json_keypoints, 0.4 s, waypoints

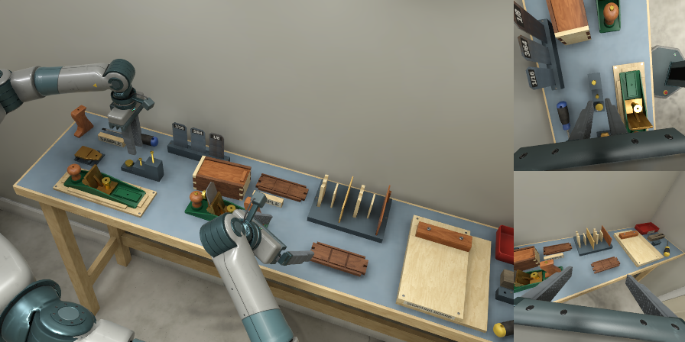R 565 -416 236, 72 -15 -67, -21 -98 0, 128. L 645 180 118, 1 -3 -100, -96 -29 0, 28. Base. Camera -80 -747 1200, 58 38 -72, 59 -81 4
{"right": {"points": [478.2, -397.2, 316.4, 580.7, -343.3, 235.9, 549.7, -488.1, 235.7]}, "left": {"points": [643.9, 184.0, 238.1, 622.2, 173.4, 118.2, 668.1, 187.2, 118.2]}, "base": [0.0, 0.0, 0.000]}

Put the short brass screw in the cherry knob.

{"right": {"points": [477.7, -396.2, 317.1, 580.1, -342.2, 236.5, 549.3, -487.0, 236.4]}, "left": {"points": [653.3, 176.0, 193.1, 630.2, 169.0, 73.1, 676.3, 182.3, 73.0]}, "base": [0.1, 0.1, 0.000]}
